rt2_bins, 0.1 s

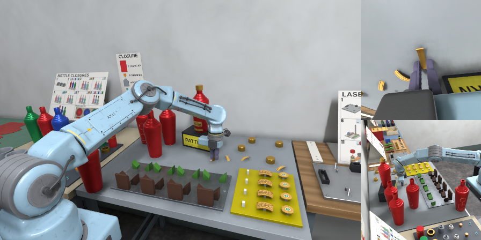R 655 -289 5, -3 1 -100, 22 98 0, 10. Base. Camera -195 -453 500, 88 33 -34, 32 -94 -8

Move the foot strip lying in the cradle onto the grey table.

0 128 128 128 128 128 128 230 128 128 128
